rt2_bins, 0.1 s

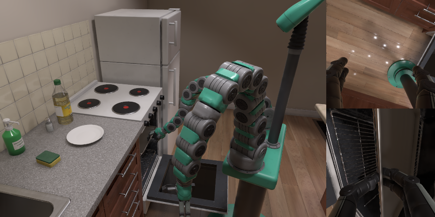R 800 -64 577, 73 20 -65, 63 17 76, 0, tips 0 -7 145, 12 8 146, -12 7 146. L 214 633 858, 3 2 -100, 55 -84 0, 126, tips 0 75 145, 12 -74 147, -12 -74 147. Camera -48 1257 1670, 43 -78 -46, -88 -48 -1

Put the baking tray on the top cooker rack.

0 128 128 128 128 128 128 255 128 120 131 128 140 134 128 140 134 128 128 128 128 128 128 0 128 128 128 128 128 128 128 128 128
